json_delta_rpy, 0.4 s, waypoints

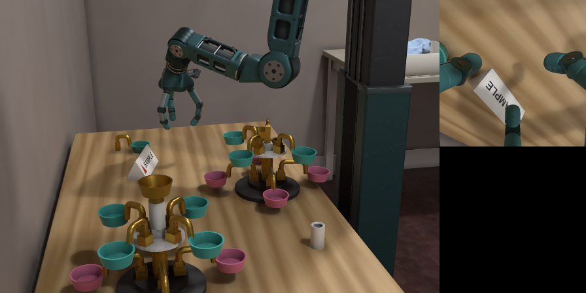R 372 -199 118, 0 -1 -100, -34 94 -1, 72, tips 0 -44 152, 38 22 152, -38 22 152. Base. Camera 347 1368 598, -6 -94 -34, -100 7 -2

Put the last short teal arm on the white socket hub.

{"arm": {"position": {"x": 117.6, "y": -83.3, "z": -49.4}, "rotation": {"roll": 0.3, "pitch": 0.3, "yaw": -0.2}, "grip": 0.49, "thumb": {"thumb_x": 0.0, "thumb_y": 0.5, "thumb_z": 0.2}, "index": {"index_x": 0.7, "index_y": 0.4, "index_z": 0.0}, "middle": {"middle_x": 0.1, "middle_y": 0.6, "middle_z": 0.1}}, "base": {"forward": -0.2, "left": 0.0, "turn_left": 0.0}}
